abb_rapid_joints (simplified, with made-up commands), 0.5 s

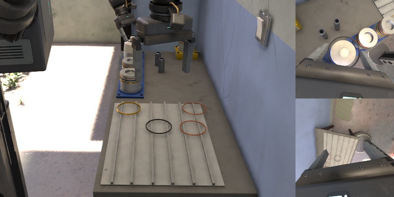R joints 149 52 -136 120 -78 30 -138, 417 -403 409, 0 0 -100, -97 -26 0, 110. L joints 79 78 -98 71 -50 33 -141, 490 602 169, 36 -45 -82, -78 -62 0, 99. Torso joints 830. Base. Camera 257 -1056 700, 17 86 -47, 98 -18 2
T_ROB_R: MoveAbsJ [148.9,52.0,-136.3,120.5,-77.6,30.1,-137.6], v10, fine, tool0;
T_ROB_R: g_MoveTo 110.0;
T_ROB_L: MoveAbsJ [79.1,78.3,-98.4,70.8,-50.0,32.9,-141.3], v10, fine, tool0;
T_ROB_L: g_MoveTo 99.0;
Set_torso [830.2];
Set_base [0.0,0.0,0.0];

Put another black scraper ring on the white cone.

T_ROB_R: MoveAbsJ [148.8,51.9,-136.3,120.3,-77.6,30.1,-137.7], v10, fine, tool0;
T_ROB_L: MoveAbsJ [73.2,75.8,-98.9,67.6,-43.4,34.3,-140.4], v80, fine, tool0;
T_ROB_L: g_MoveTo 106.0;
